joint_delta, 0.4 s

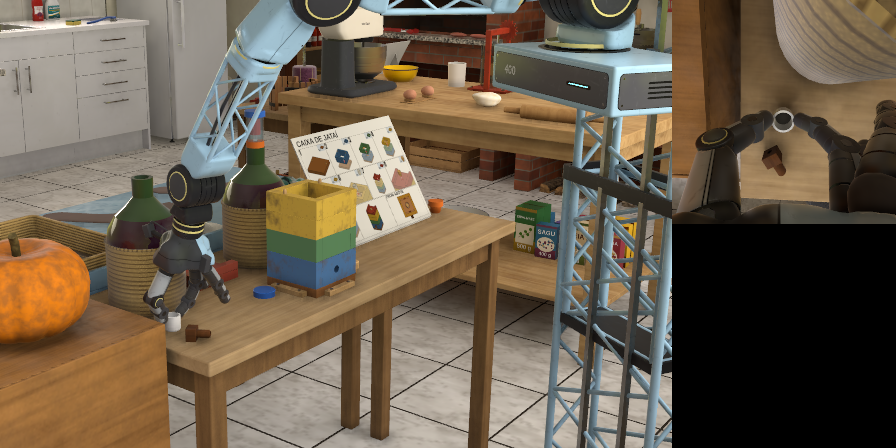R joints 0 84 -30 82 70 18 80, 752 -314 39, 14 -23 -96, -85 -52 0, 26, tips 0 -26 175, 30 119 161, 0 23 177, -30 118 163. Torso joints 779. Base. Camera 1169 1483 752, -38 -88 -28, -92 39 1

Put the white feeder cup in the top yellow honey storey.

R502473505526499495483485t500512496i500487509m500485495r500489508 B500500500
